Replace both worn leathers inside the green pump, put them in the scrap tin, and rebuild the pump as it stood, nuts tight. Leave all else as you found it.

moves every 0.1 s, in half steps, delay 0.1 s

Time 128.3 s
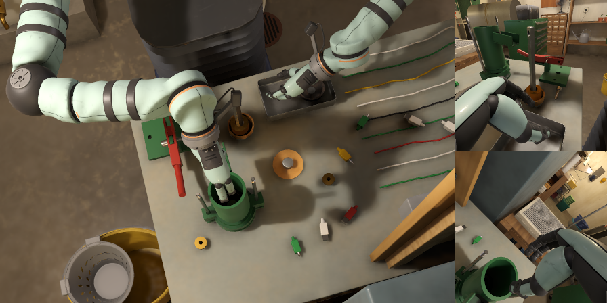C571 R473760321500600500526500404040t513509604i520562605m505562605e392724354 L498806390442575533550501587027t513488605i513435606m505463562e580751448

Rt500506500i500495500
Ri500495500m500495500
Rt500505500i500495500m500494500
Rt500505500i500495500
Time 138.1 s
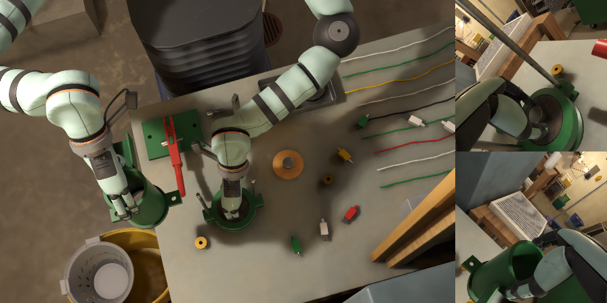C571 R434734310501600500526500403068t514500605i520581605m505581605e363713363 L473814321500600499499501600015t513481605i513442606m505463562e529753392

L501496506t500495500i500506500
Lt500499499i500503499
Lt500493498i501508497m500500499
Lt501487496i502514495m500500497
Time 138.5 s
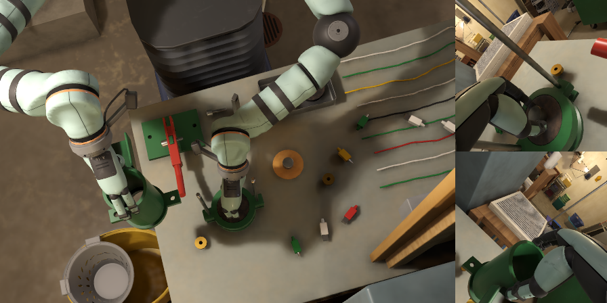C571 R434734310501600500526500403068t513500605i520580605m505581605e363713363 L473814321500600499499501600013t513479605i513445605m505463563e529753392

Lt501483495i502517494
Lm500500497
Li503516495m500500497
L502492504
L502476504m500500497
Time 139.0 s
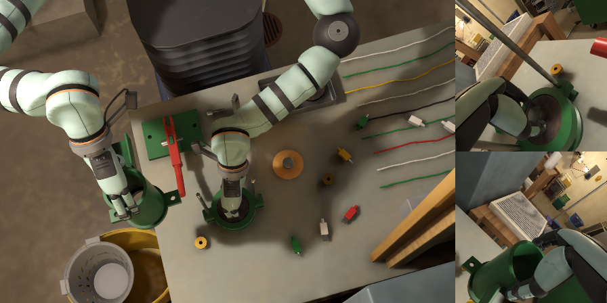C571 R434734310501600500526500403068t513500605i520580605m505581605e363713363 L473814321500600499499501600011t513478604i513446605m505463558e529753392

L501456506
L501438513500502500500
L499422522500508500500m500500498
L497408535500522500500
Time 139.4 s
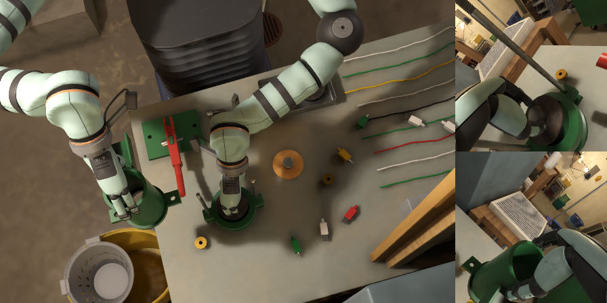C571 R434735310501600500526500403068t513500605i520580605m505581605e363713363 L473802323500600499502501600011t512478604i514446605m505463556e533747392

L497394547500538500500
L500392556502550501500t502484496m500499498e554438514
L501394564502556501500
L502396570500558500500
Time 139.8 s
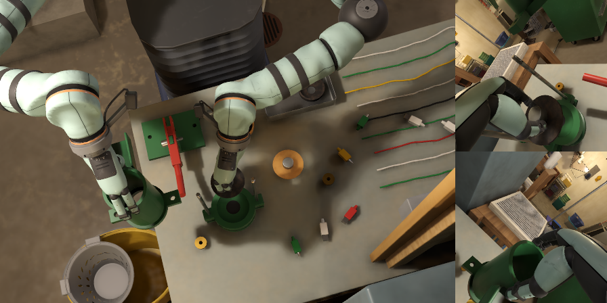C571 R434734310501600500526500403068t513500605i520580605m505581605e363713363 L472783332500600499530501595011t512478604i514446605m505463554e545734395

L506402575502560501500
L511410581503560500500
L518420586503560500500
L529442594502560501500
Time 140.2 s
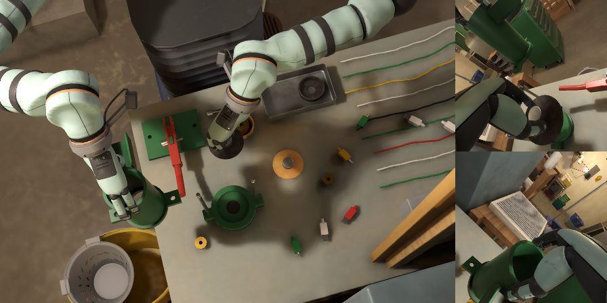C571 R434734310501600500526500403068t513500605i520580605m505581605e363713363 L474762350500600499572501569012t513478604i514446605m505462553e556725402

L539466601502558501500
L549502598503558500500
L553534588503560500500
L552560576502560501500t503484495
